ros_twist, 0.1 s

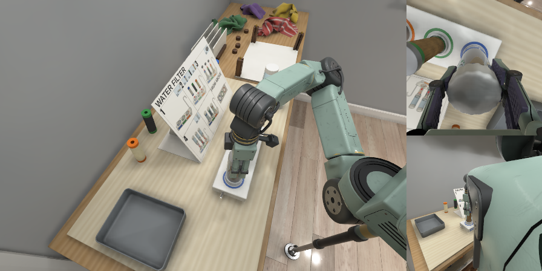R 482 168 156, 0 0 -100, -81 59 0, 57. Base. Camera 299 396 685, 50 -31 -81, -55 -84 -2

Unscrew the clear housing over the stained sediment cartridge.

twist: {linear: {x: 0.002, y: -0.003, z: 0.003}, angular: {x: 0.00, y: 0.00, z: 0.06}}
gripper: {position: 0.069}
cmd_vel: {linear: {x: 0.000, y: 0.000}, angular: {z: 0.00}}
